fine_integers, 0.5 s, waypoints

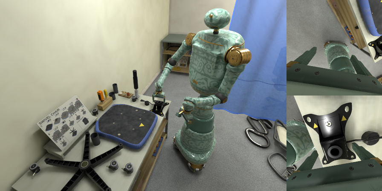R 331 -302 722, 0 0 -100, 71 -70 0, 110. L 365 196 879, -1 -15 -99, -8 -99 15, 110. Base. Camera 940 914 1745, -28 -78 -57, -93 37 -5
33134,-30181,72168,28970,12124,25,11000,36490,19556,87921,29875,-1237,12,11000,0,0,0

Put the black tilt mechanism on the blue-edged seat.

33061,-30367,67968,28946,12127,98,11000,36496,19479,87835,29873,-1238,4,11000,0,-17,3
